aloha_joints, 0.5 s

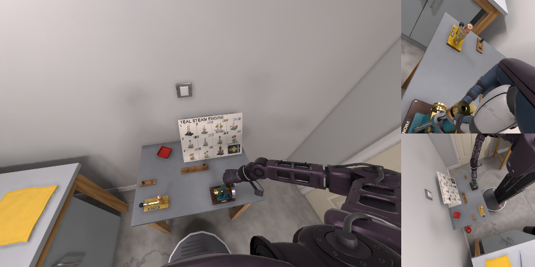R joints 41 68 -84 112 81 -29 -40, 335 -182 195, 0 -1 -100, 28 96 -1, 5, tips 12 27 104, 13 52 105, 6 37 56, -8 34 50, -18 33 45. Torso joints 870. Base. Camera 127 -16 829, 65 -11 -75, -17 -99 0
[0.712, 1.181, -1.471, 1.953, 1.413, -0.511, -0.702, 0.07, 0.012, 0.027, 0.104, 0.013, 0.052, 0.105, 0.006, 0.037, 0.056, -0.008, 0.034, 0.050, -0.018, 0.033, 0.045, 0.870, 0.000, 0.000, 0.000]

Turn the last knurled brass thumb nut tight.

[0.135, 1.135, -0.951, 2.168, 0.318, -0.701, 0.674, 0.00, 0.015, 0.040, 0.100, 0.015, 0.038, 0.100, 0.006, 0.038, 0.054, -0.008, 0.034, 0.048, -0.018, 0.034, 0.043, 0.870, 0.000, 0.000, -0.001]
